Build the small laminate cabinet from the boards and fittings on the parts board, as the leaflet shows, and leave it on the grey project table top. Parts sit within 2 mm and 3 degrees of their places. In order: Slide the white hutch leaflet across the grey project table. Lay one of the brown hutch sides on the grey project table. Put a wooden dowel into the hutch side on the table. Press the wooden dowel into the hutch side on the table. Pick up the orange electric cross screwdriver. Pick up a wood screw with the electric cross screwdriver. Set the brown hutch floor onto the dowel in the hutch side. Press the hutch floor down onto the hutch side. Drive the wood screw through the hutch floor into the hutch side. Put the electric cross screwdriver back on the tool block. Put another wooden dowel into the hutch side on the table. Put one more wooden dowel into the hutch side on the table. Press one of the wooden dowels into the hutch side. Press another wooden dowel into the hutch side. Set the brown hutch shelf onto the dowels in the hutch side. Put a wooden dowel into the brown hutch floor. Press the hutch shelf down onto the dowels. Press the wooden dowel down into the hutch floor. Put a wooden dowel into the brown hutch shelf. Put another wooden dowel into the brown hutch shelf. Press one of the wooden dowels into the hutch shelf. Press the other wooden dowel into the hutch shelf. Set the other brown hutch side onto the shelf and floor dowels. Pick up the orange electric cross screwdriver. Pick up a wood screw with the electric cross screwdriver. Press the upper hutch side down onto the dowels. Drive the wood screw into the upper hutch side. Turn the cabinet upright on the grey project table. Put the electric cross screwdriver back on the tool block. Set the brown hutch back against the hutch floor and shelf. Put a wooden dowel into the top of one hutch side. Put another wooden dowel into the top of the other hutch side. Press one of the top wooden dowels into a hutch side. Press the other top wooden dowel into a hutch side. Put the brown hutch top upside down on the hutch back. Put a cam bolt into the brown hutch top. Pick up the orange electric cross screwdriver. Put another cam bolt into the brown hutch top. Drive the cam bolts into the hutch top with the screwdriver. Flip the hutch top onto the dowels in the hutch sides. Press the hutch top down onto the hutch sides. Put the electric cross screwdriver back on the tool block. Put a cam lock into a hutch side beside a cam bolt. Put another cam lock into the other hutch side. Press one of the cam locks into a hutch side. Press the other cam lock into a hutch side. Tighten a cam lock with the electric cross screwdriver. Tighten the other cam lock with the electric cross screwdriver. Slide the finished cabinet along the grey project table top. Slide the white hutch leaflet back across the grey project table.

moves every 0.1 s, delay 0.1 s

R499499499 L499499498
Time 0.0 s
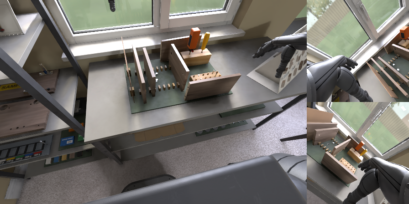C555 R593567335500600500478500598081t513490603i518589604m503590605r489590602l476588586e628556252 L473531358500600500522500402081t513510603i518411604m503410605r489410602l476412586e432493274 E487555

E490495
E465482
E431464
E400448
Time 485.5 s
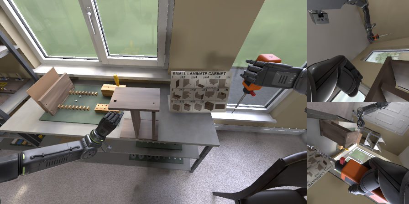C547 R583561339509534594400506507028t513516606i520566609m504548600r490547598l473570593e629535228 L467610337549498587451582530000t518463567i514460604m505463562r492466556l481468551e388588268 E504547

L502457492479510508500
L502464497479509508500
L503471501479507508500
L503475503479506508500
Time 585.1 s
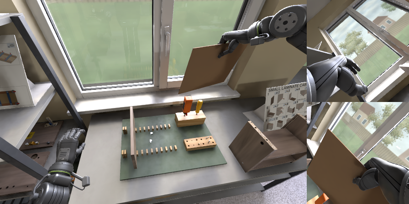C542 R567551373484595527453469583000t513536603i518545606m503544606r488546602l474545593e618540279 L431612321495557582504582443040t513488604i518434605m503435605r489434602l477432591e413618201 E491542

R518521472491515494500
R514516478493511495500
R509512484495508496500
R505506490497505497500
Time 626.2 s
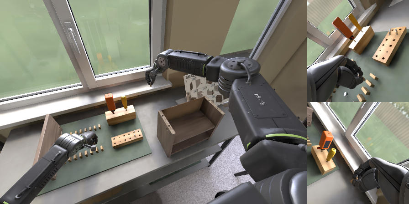C545 R499609401501600500434501575000t513533603i520545605m505545604r492535548l482535543e564552328 L425657333499600499503499400000t513465603i520452605m505455604r492464549l482466544e403606238 E478544

B471462499
B466456499
B462450500
B460447500
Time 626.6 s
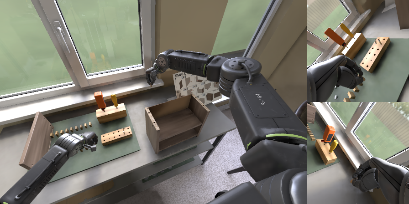C544 R499608401500600500434500575000t513533603i520545605m505545604r492535548l482535543e563552328 L425657333499600499503499400000t513465603i520452605m505455604r492464549l482466544e402606239 E478544

B458445500
B458445499
B459447499
B462450499
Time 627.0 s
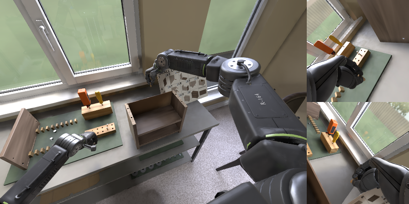C544 R498609401500600500434500575000t513533603i520545605m505545604r492535548l482535543e562552328 L424657333499600499503499400000t513465603i520452605m505455604r492464549l482466544e401606239 E478544

B465455500
B470461500
B475468500
B482476500
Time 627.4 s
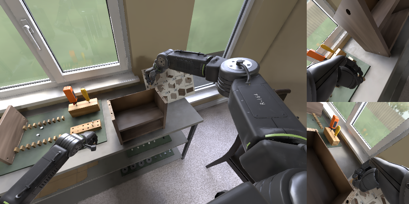C544 R498609402500600500433500575000t513533603i520545605m505545604r492535548l482535543e561552329 L424657334498600499503499400000t513465603i520452605m505455604r492464549l482466544e400606239 E478544

B489485500
hold
hold
hold
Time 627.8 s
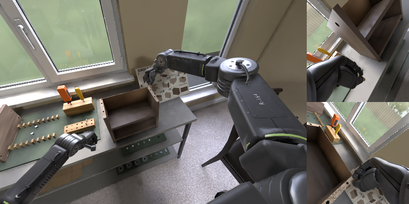C544 R497609402500600500433500575000t513533603i520545605m505545604r492535548l482535543e560552329 L423657334498600499503499400000t513465603i520452605m505455604r492464549l482466544e400606240 E478544

hold
hold
hold
hold
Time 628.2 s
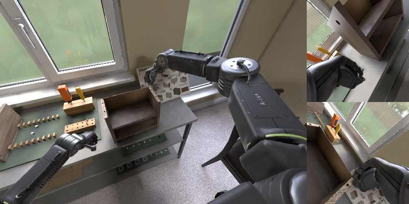C544 R499609401500600500434500575000t513533603i520545605m505545604r492535548l482535543e563552328 L425657333499600499503499400000t513465603i520452605m505455604r492464549l482466544e402606239 E478544

L500500499
hold
hold
hold
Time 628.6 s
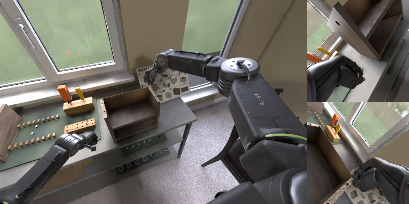C544 R498609402500600500434500575000t513533603i520545605m505545604r492535548l482535543e562552328 L425657333499600499503499400000t513465603i520452605m505455604r492464549l482466544e402606239 E478544

L501496500
R501500499 L503480509
R502501500 L505461519500501500500
R502503500 L506446527500502500500
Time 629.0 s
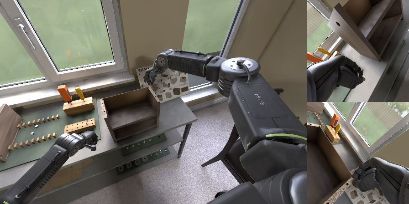C544 R498609402500600500434500575000t513533603i520545605m505545604r492535548l482535543e562552328 L425656334499600499503499400000t513465603i520452605m505455604r492464549l482466544e401606240 E478544

R502504500 L507440529
R501505499 L507439530500502500500
R500505498 L507439530
L508441532501502499500
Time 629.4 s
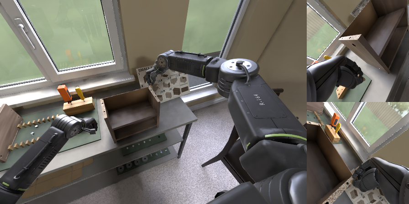C544 R499610402500600500434500575000t513533603i520545605m505545604r492535548l482535543e562553328 L427637344499600499501499400000t513465603i520452605m505455604r492464549l482466544e402600250 E478544

R500501498 L508445535501502499500
L510451541501503499500
L511458547500503500500
L512466549501503500500
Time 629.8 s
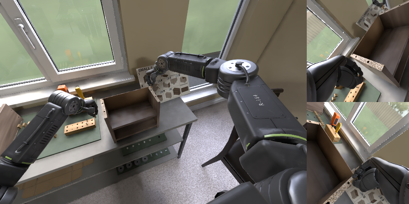C544 R499611402500600500434500575000t513533603i520545605m505545604r492535548l482535543e562553328 L429619356500600500499500400000t513465603i520452605m505455604r492464549l482466544e406591262 E478544

L512474547501503500500e531462541
L509485534e523469529
L505494520e514478518
L501501508
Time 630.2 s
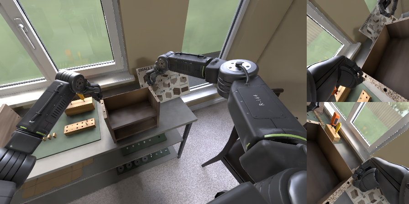C544 R499611402500600500434500575000t513533603i520545605m505545604r492535548l482535543e562553328 L433610371500600499495499400000t513465603i520452605m505455604r492464549l482466544e415580276 E478544

L499504502
L499504499
hold
L500501498
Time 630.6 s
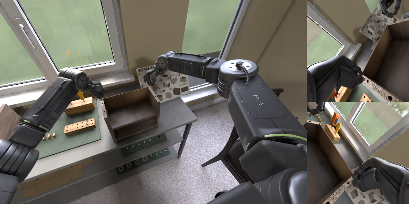C544 R499611402500600500434500575000t513533603i520545605m505545604r492535548l482535543e562553328 L434611374500600500495500400000t513465603i520452605m505455604r492464549l482466544e417578278 E478544

hold
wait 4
L499499497
hold
hold
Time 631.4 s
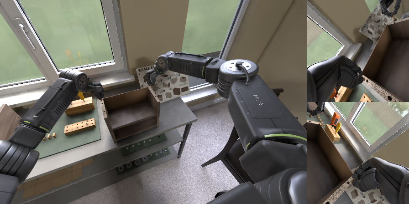C544 R499611402500600500434500575000t513533603i520545605m505545604r492535548l482535543e562553328 L434611374500600500495500400000t513465603i520452605m505455604r492464549l482466544e416578277 E478544

hold
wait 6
R500501498 L500502498
R499503497 L500504498
R499505497 L500506498
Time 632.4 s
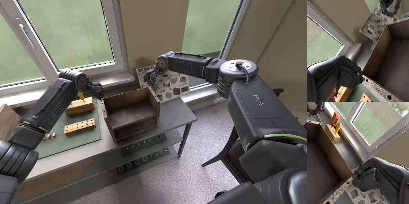C544 R499611402500600500434500575000t513533603i520545605m505545604r492535548l482535543e562553328 L434611373500600500495500400000t513465603i520452605m505455604r492464549l482466544e416578277 E478544

R499505496 L500506498
R500506496 L500506498
R500505497 L501506498
R500505498 L500505498
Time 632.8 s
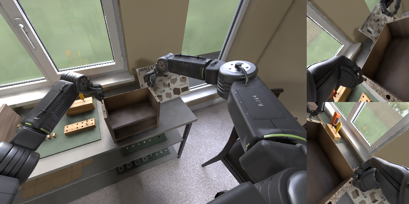C544 R499613401500600500434500575000t513533603i520545605m505545604r492535548l482535543e562554328 L434614373500600500495500400000t513465603i520452605m505455604r492464549l482466544e416579277 E478544

R499503499 L500504499
R499503500 L499503500
R499502500 L499502500
R500502499 L499502500
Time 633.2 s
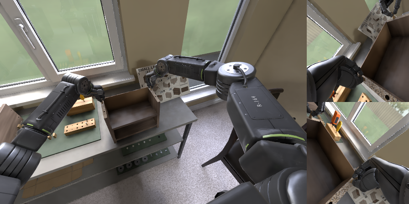C544 R499615402500600500434500575000t513533603i520545605m505545604r492535548l482535543e562555328 L434615374500600500495500400000t513465603i520452605m505455604r492464549l482466544e417580277 E478544

R500502498 L499502499
R500502498 L499502498
hold
R499501498
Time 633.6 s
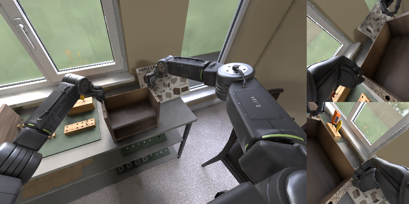C544 R499616402500600500434500575000t513533603i520545605m505545604r492535548l482535543e561556328 L434616374500600500495500400000t513465603i520452605m505455604r492464549l482466544e417580277 E478544

L499500498
hold
L500500498
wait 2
Rt501503499i499499500m500499500l500500501 Lt500498499i499502500m500501500
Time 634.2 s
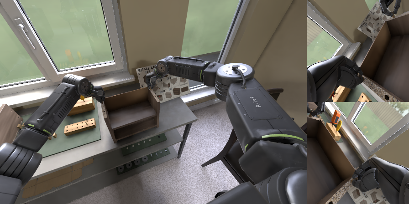C544 R499616402500600500434500575000t513533603i520545605m505544604r492535548l482535543e561556328 L433617374500600500495500400000t513465603i520452605m505455604r492464549l482466544e417580277 E478544

Rt500499500i500503500m500504501r500500502l501499502 Lt500503500i499498500m501497500r500500502l501500501
Rt500493501i501508501m500509501r500499505l501499504 Lt500509501i500495500m501492501r500503504l500501503
Rt500492501i500509500m500510501r499500504l500499503 Lt500510501i500494500m500491501r500501503l501502504
Rr499500503 Lt500508501m500493501
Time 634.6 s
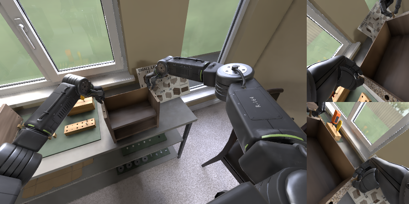C544 R499616402500600500433500575009t513529604i520550605m505550605r492534552l483534547e561556328 L434617374500600500495500400009t513471604i520449605m505450605r492466551l482467546e417580277 E478544

Rr500500502l500500501 Lt500504500r500500502
Rl500500501 Lt500501500m500499500l500500501
Rl500500501 Lr500500502
Rr500500501l500500501 Lr500500502
Rl500500501 Ll500499501
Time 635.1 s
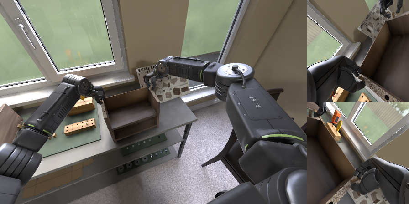C544 R499616402500600500433500575018t513524604i520555605m505555605r492534554l482533548e561556328 L434617374500600500495500400018t513476604i520445605m505445605r492466554l482468549e417580277 E478544

Rr500499501
hold
Rl501500501
hold
R500497498 L500497498
R500490498 L500488498
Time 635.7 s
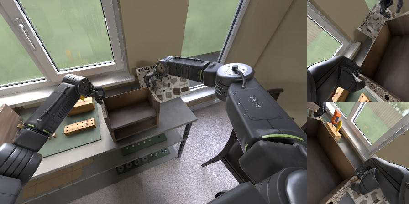C544 R499616402500600500434500575018t513524604i520555605m505555605r492533556l482533550e561556328 L434617374500600500495500400018t513476604i520445605m505445605r492466555l482467550e417580277 E478544

R500482498 L498478498
R500476498 L492474493
R500474497 L483477486
R500481497 L470485477
